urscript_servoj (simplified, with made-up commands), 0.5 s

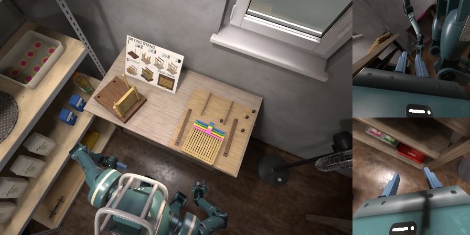R joints 29 32 -112 63 135 35 -74, 353 -219 150, 63 17 -75, 57 -76 31, 64. L joints 32 64 -122 70 23 89 127, 167 298 393, 17 -98 4, -58 -13 -81, 23. Torso joints 346. Base. Camera 179 -98 1850, 31 16 -93, 47 -88 0
right: servoj([0.5116, 0.5524, -1.9503, 1.0936, 2.3501, 0.6180, -1.2972])
right: rq_move(106)
left: servoj([0.5499, 1.1119, -2.1332, 1.2294, 0.4085, 1.5538, 2.2157])
left: rq_move(203)
set_torso([0.346])
set_base([0.000, 0.000, 0.0000])

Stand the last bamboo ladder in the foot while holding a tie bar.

right: servoj([0.6540, 0.5619, -1.9744, 1.4401, 2.4983, 0.9007, -1.6422])
right: rq_move(174)
left: servoj([0.5506, 1.1129, -2.1333, 1.2309, 0.4081, 1.5531, 2.2158])
